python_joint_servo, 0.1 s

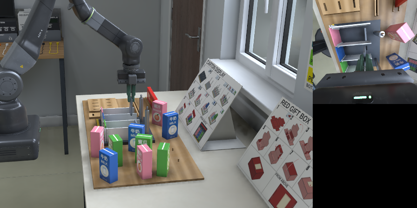R joints -16 39 89 0 52 -73, 545 73 956, 0 0 -100, 100 -1 0, 5. Torso joints 492. Base. Camera 285 -1618 1575, 20 92 -35, 98 -20 2
arm.servo_j([-0.282, 0.677, 1.550, 0.004, 0.914, -1.282])
arm.gripper.move(0.005)
torso.move(0.492)
base.move(0.000, 0.000, 0.000)

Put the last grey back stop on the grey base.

arm.servo_j([-0.263, 0.734, 1.548, -0.004, 0.856, -1.297])
arm.gripper.move(0.000)
